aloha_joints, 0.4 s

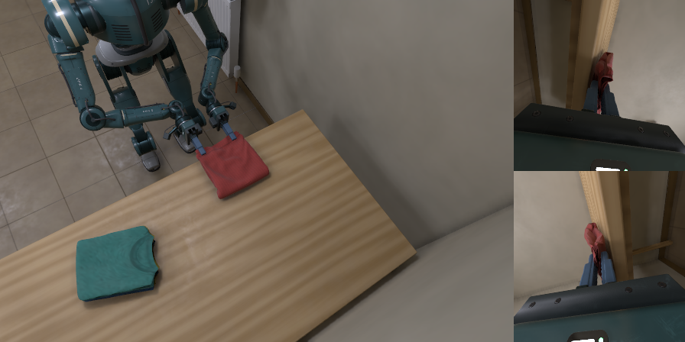R joints 42 13 -88 89 -41 -77 8, 532 7 824, 99 2 -13, -13 0 -99, 9. L joints 4 20 -37 103 -55 -41 -16, 532 142 821, 99 1 -13, 13 -1 99, 8. Torso joints 365. Base. Camera 1134 -245 2010, -33 30 -90, 53 84 8
[0.072, 0.346, -0.640, 1.799, -0.959, -0.716, -0.276, 0.07, 0.727, 0.235, -1.528, 1.558, -0.722, -1.340, 0.132, 0.08, 0.365, 0.000, 0.000, 0.000]

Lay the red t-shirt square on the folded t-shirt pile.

[0.160, 0.388, -0.662, 1.924, -0.570, -0.913, -0.555, 0.08, 0.763, 0.253, -1.438, 1.687, -0.477, -1.374, -0.051, 0.08, 0.365, 0.000, 0.000, 0.000]
